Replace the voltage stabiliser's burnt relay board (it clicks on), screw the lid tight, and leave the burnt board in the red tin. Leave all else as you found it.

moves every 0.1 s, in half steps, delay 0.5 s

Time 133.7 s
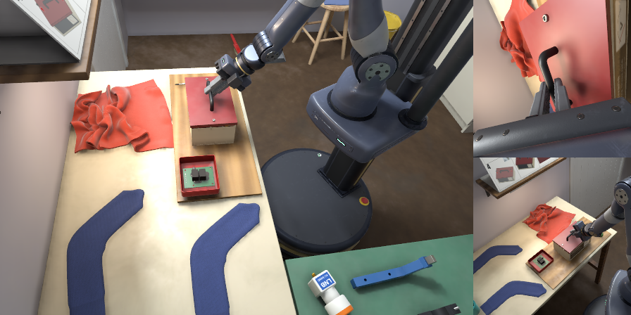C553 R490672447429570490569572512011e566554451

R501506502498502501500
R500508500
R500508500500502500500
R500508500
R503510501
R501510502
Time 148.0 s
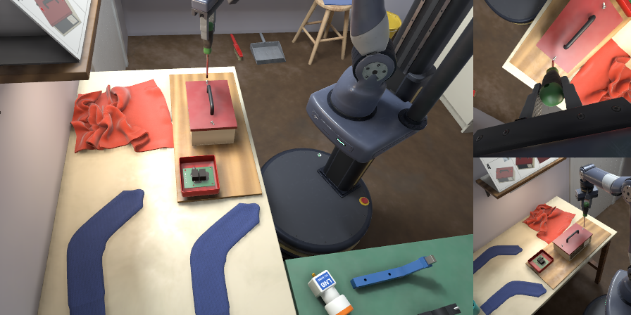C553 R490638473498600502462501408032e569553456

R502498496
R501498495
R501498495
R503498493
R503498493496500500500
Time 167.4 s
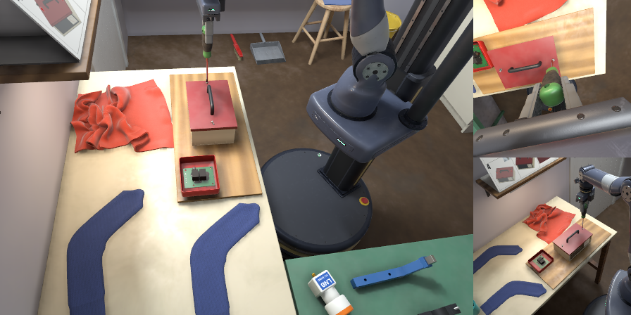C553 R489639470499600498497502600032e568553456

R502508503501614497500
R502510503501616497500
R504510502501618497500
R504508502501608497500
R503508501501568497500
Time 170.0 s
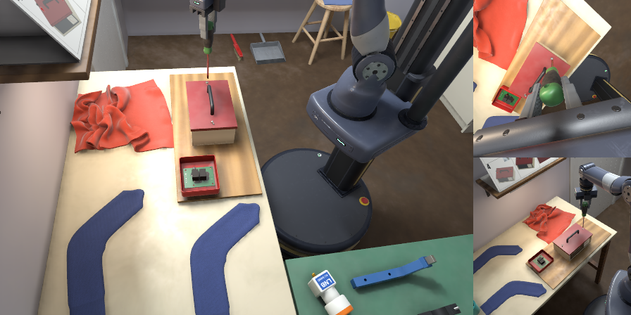C553 R490636470499600499530501595032e570552456

R503498498502392499500
R503498498502390499500
R504498500500392500500
R504500500499392498500
R503500498502390499500
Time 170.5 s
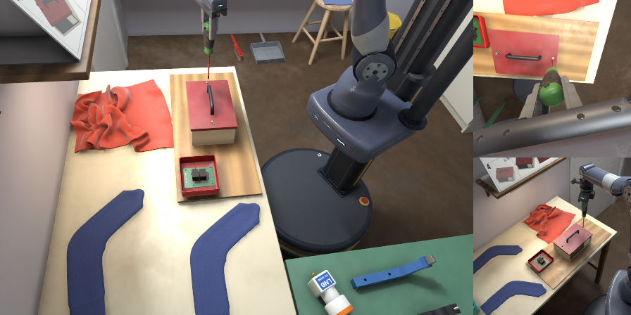C553 R491636470499600501433499575032e571552455

R503498498502390499500
R503498498502392499500
R503500498502394499500
R503500498501404497500
R503498498499422498500
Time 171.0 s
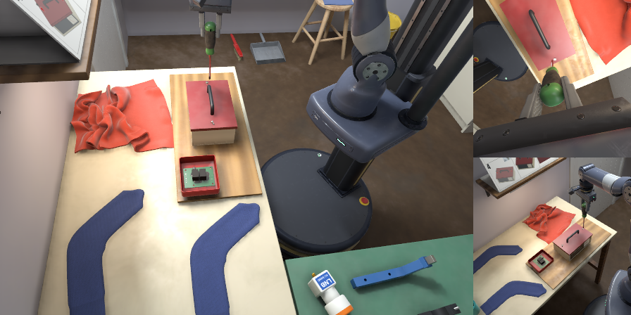C553 R492636469499600501402499480032e572552455

R502498499500456500500
hold
R500498500500498500500
hold
hold
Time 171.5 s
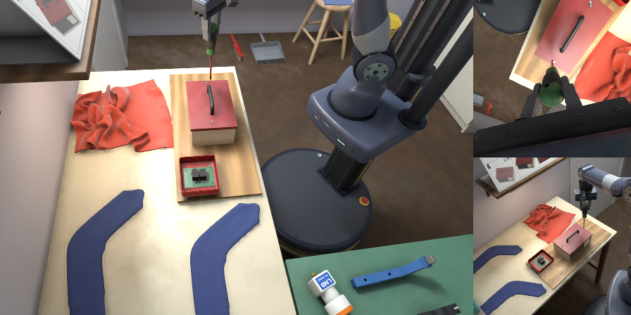C553 R492636469499600502456501410032e572551455

R492506510496500500500
R482512516493500500500
R485512514495500499500
R496508505
R502508499
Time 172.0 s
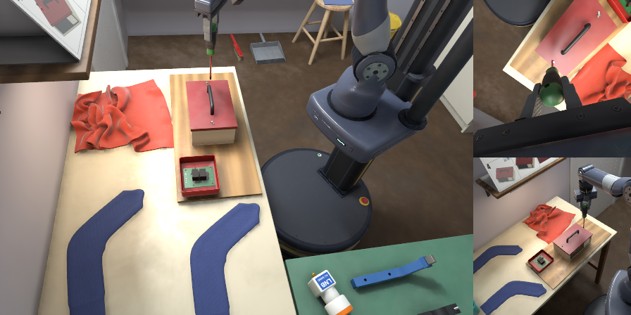C553 R492636469498600502462502408032e572551455

R502508499
R500508500
R502508499500508500500
R502506499500548500500
R503508501500590500500
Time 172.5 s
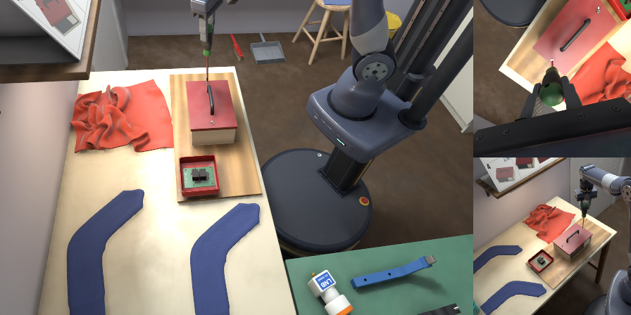C553 R489639471499600499462498407032e568553457

R503506501499610498500
R502506499499614498500
R502506499501614497500
R502506499501614497500
R502506499499616498500
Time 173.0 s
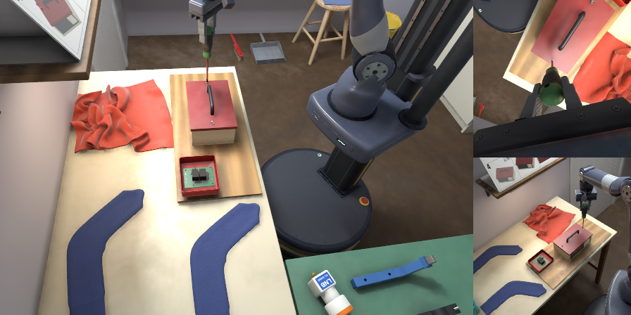C553 R489640471498600499432498426032e568553457

R502506499500614500500
R502506499500614500500
R502506499499614498500
R500506500499614498500
R500506500501614497500
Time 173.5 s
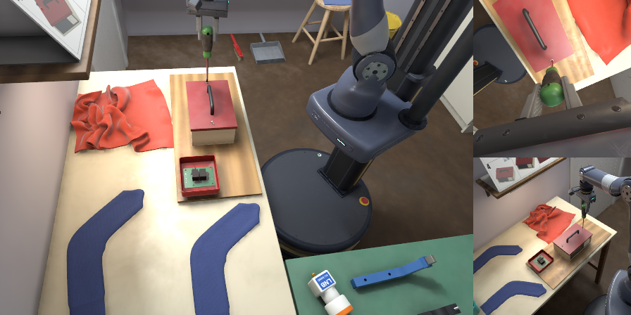C553 R490640471499600499403499525032e568553457

R502506499501614497500
R502506499502614499500
R502506499502616499500
R500506500501614497500
R501506502499614498500
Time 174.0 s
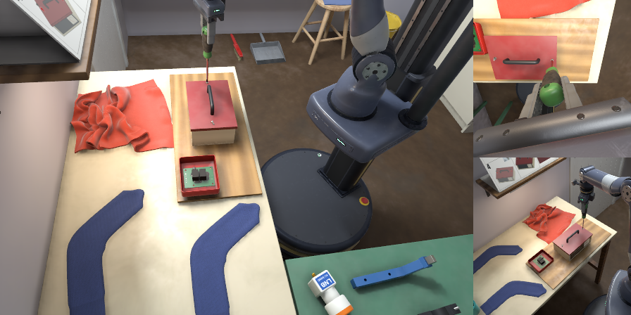C553 R490640471499600499476501597032e568553457

R503506501502614499500
R502506499502614499500
R500506500501614497500
R501506502501614497500
R501506502501606497500
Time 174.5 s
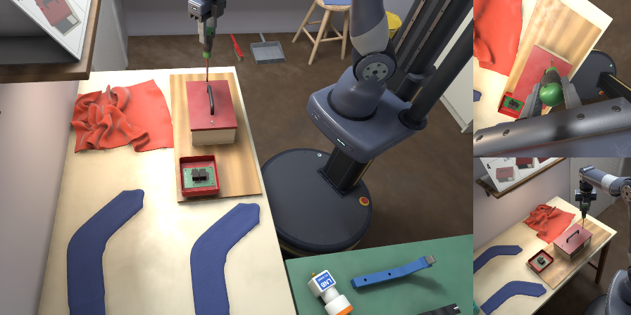C553 R489640471499600499574502567032e568553457

R503506501500568500500
R503506501500526500500
hold
hold
R502498499
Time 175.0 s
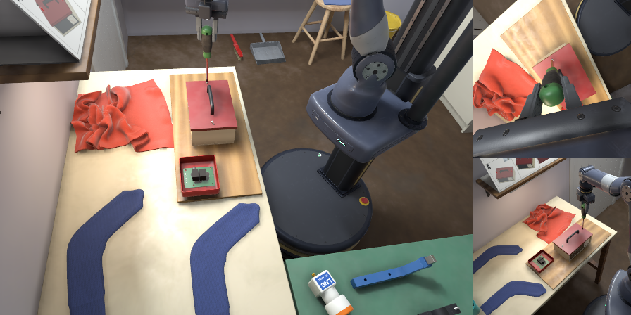C553 R489640471499600499595501469032e568553457

R502490499502492499500
R502490499500452500500
R501494502498410501500
R501498502498390501500
R503498501500388500500
R502498499501388502500
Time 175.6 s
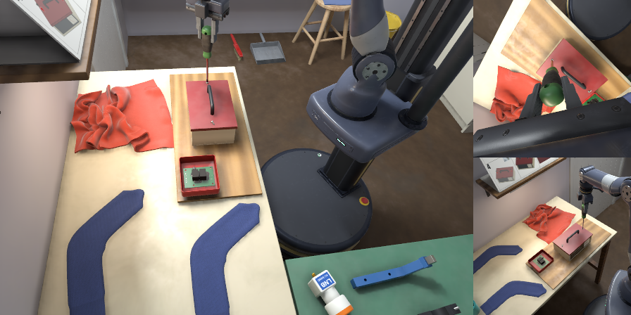C553 R489640471499600499591501459032e568553456

R502498499499386503500
R503500501498386501500
R501500502500388500500
R501498502500386500500
R503498501500386500500
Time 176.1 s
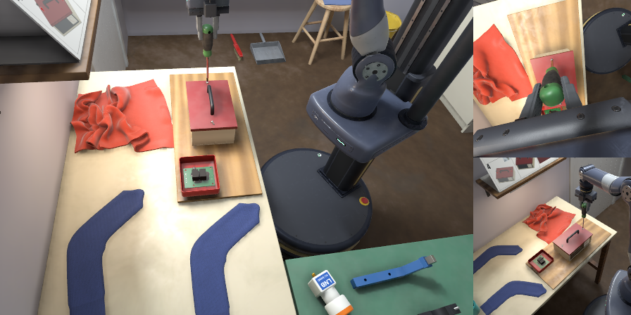C553 R490639471499600499590501544032e569553456

R503500501499388503500
R500500500499386503500
R500498500500386500500
R500498500500388500500
R501498502499388503500
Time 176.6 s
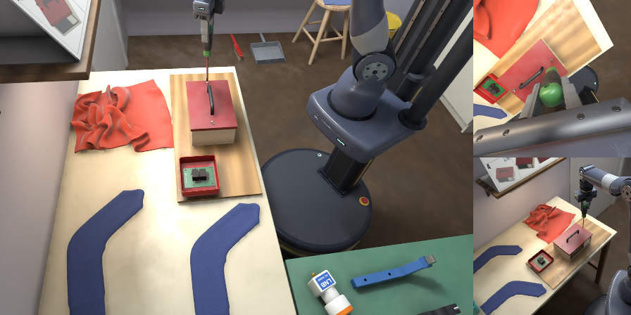C553 R490639471499600499503501600032e569553456

R501498502499388503500
R500498500500388500500
R500500500500386500500
R500500500498386501500
R502500499499386503500
